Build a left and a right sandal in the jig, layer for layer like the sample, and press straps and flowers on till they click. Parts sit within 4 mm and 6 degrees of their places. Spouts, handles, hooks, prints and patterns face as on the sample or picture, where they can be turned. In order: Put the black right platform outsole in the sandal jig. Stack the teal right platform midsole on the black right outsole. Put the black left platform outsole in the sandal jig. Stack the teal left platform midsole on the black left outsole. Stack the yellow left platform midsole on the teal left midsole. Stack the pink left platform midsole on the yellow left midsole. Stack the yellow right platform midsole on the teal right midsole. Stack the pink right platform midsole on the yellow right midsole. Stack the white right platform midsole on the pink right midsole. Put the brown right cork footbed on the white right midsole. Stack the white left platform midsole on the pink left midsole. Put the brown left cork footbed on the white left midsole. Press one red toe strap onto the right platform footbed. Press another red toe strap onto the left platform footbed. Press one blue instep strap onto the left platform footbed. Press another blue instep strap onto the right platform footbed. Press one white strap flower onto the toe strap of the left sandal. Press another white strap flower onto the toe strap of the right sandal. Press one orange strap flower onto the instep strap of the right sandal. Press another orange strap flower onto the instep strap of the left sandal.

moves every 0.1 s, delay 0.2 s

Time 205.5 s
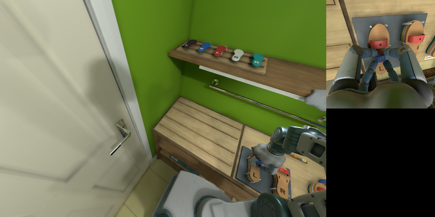C550 R631664288518598490511488401033t500473657i527500657m500525657r473500657e596553246

Rm500504500
Rt500499500
hold
R500499500
hold
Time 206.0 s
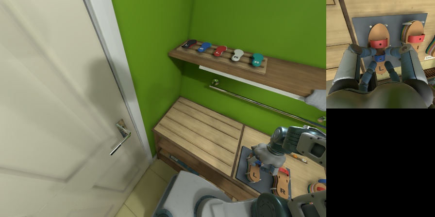C550 R631664288518598490511488401040t500471657i530500657m500530657r471500657e596553246

Rr499500500
Rt500499500i501500500m500501500
Ri502500500r498500500
Rt500499500
R500499500t500499501
R500495500
R500492500500500501500t500503500i496500500m500496500r504500500
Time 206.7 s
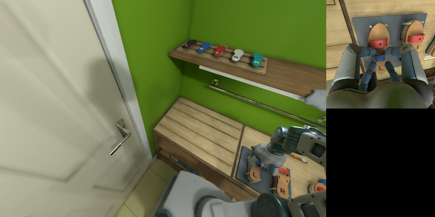C550 R631664288518598490511488401043t500469657i531500657m500531657r469500657e596553246

R500491500503500505500t500505500
R501491500505501510500m500496500
R502493498506501512500t500504500i496500500m500496500r504500500
R502495499506500511500t500504500i496500500m500496500r504500500
